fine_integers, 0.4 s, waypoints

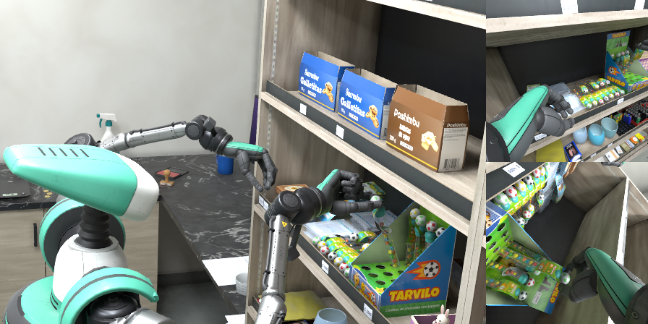R 565 -179 215, 95 -32 -1, 32 94 7, 10, tips 15 30 124, 15 64 125, 7 45 62, -10 43 56, -22 42 51. L 472 196 124, 20 -56 -81, -95 10 -30, 5, tips 15 -37 125, 21 -57 125, 4 -57 125, -13 -57 122, -28 -60 109. Base. Camera -201 -1465 745, 33 89 -30, 94 -33 5
56492,-17871,21543,3142,15552,-1971,950,1494,2978,12433,1510,6359,12548,669,4497,6227,-1050,4275,5568,-2187,4158,5115,47164,19629,12375,17786,-21616,8622,517,1467,-3677,12450,2118,-5713,12520,410,-5674,12510,-1250,-5718,12181,-2781,-5964,10943,0,0,0

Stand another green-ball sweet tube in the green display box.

57156,-17906,21533,3127,15518,-1958,0,1570,3833,12218,1632,5529,12322,667,4506,6229,-1028,4264,5570,-2097,4147,5116,47181,19670,12357,17812,-21624,8518,531,1457,-3668,12407,2116,-5720,12519,411,-5692,12519,-1252,-5711,12183,-2778,-5938,10944,-3,17,2
